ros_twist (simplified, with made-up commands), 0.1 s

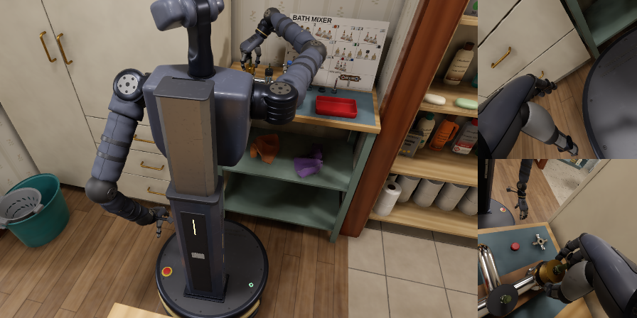R 571 -77 976, 0 0 -100, -56 83 -1, 28, tips 15 18 124, 15 76 125, 6 45 63, -10 43 55, -22 42 50. L 68 242 408, 0 0 -100, -100 0 0, 96, tips 15 12 123, 21 -106 124, 4 -106 125, -13 -107 122, -28 -104 102. Base. Camera -770 -228 1673, 72 10 -68, 16 -99 1

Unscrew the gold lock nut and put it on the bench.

right_twist: {linear: {x: 0.000, y: 0.000, z: 0.000}, angular: {x: 0.01, y: 0.03, z: -1.90}}
right_gripper: {position: 0.028}
right_thumb: {thumb_x: 0.000, thumb_y: 0.000, thumb_z: 0.000}
right_index: {index_x: 0.000, index_y: 0.000, index_z: 0.000}
right_middle: {middle_x: 0.000, middle_y: 0.000, middle_z: 0.000}
right_ring: {ring_x: 0.000, ring_y: 0.000, ring_z: 0.000}
right_little: {little_x: 0.000, little_y: 0.000, little_z: 0.000}
left_twist: {linear: {x: 0.000, y: 0.000, z: 0.000}, angular: {x: 0.00, y: 0.00, z: 0.00}}
left_gripper: {position: 0.096}
left_thumb: {thumb_x: 0.000, thumb_y: 0.000, thumb_z: 0.000}
left_index: {index_x: 0.000, index_y: 0.000, index_z: 0.000}
left_middle: {middle_x: 0.000, middle_y: 0.000, middle_z: 0.000}
left_ring: {ring_x: 0.000, ring_y: 0.000, ring_z: 0.000}
left_little: {little_x: 0.000, little_y: 0.000, little_z: 0.000}
cmd_vel: {linear: {x: 0.000, y: 0.000}, angular: {z: 0.00}}
